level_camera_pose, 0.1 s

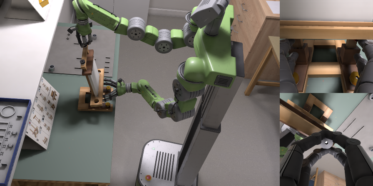R -200 1163 1345, 2 100 0, -61 1 79, 0, tips 19 -5 147, 18 2 146, -18 6 145, -18 0 144. L -89 1480 1282, -98 21 -1, -1 0 100, 125, tips 19 71 146, 18 -70 146, -18 -70 147, -18 70 147. Base. Camera 1579, 7 76 65, 100 -10 0
R450791586502600500439501579000t500500500i500500500m500500500r500500500 L478870570402521499499500600125t500500500i500500500m500500500r500500500 B500500500

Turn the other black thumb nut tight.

R450791586502600500447501585001t499491500i500510500m500508501r500487502 Lt500499500i500501500r500501500
